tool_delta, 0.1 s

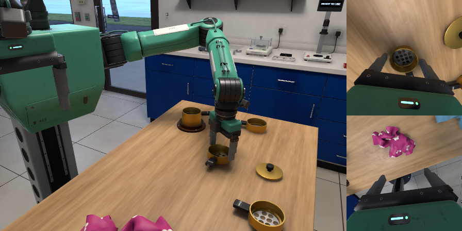R -232 168 360, 0 100 0, -66 0 -75, 110. L 164 459 706, -1 100 0, 44 0 -90, 94. Base. Camera 497, 0 43 90, 100 0 0

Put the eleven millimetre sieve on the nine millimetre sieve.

R500500500 L501499506500500500500 B500500500
